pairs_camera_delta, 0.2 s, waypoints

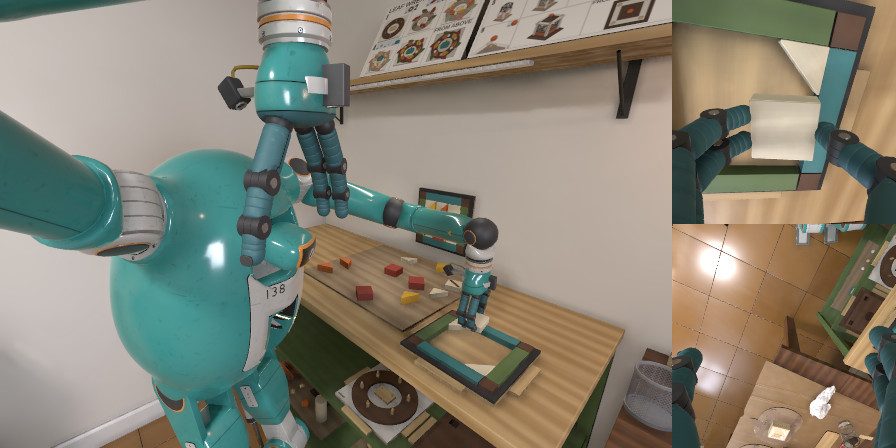R -33 -3 304, 0 96 28, 39 -26 88, 126, tips 0 -75 146, 12 74 147, -12 74 147. L 351 236 804, 11 91 39, 71 -35 61, 47, tips 0 32 145, 12 -32 146, -12 -32 146. Base. Camera 534, 0 -96 -28

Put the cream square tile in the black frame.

R: position x=+0 y=+0 z=+0 rotation rx=+0.1 ry=+0.0 rz=+0.0 | L: position x=+31 y=+15 z=-14 rotation rx=+1.7 ry=+4.4 rz=-0.3 grip=-14 thumb thumb_x=+0 thumb_y=-10 thumb_z=-2 index index_x=+0 index_y=+8 index_z=-2 middle middle_x=+0 middle_y=+7 middle_z=-2 | base forward=+0 left=+0 turn_left=+0.0
